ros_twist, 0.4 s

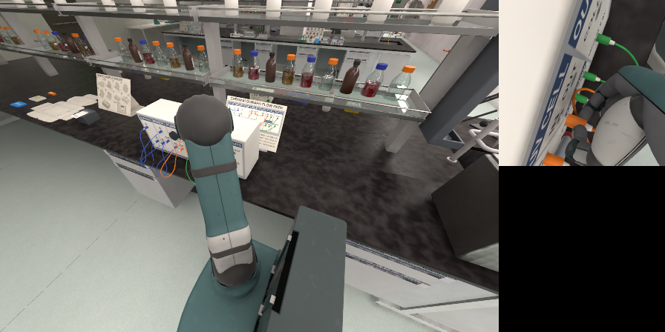R 430 -427 993, 75 -44 -49, -53 4 -85, 0, tips 17 35 106, 19 56 108, 6 45 63. Base. Head -66 46. Camera -27 100 1559, 29 -64 -72, -91 -41 0

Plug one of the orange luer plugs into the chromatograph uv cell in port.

twist: {linear: {x: -0.001, y: -0.003, z: 0.002}, angular: {x: 0.00, y: 0.00, z: 0.00}}
gripper: {position: 0.001}
thumb: {thumb_x: 0.000, thumb_y: 0.000, thumb_z: 0.000}
index: {index_x: 0.000, index_y: 0.000, index_z: 0.000}
middle: {middle_x: 0.000, middle_y: 0.000, middle_z: 0.000}
cmd_vel: {linear: {x: 0.000, y: 0.000}, angular: {z: 0.000}}
head: {pan: 0.00, tilt: 0.00}
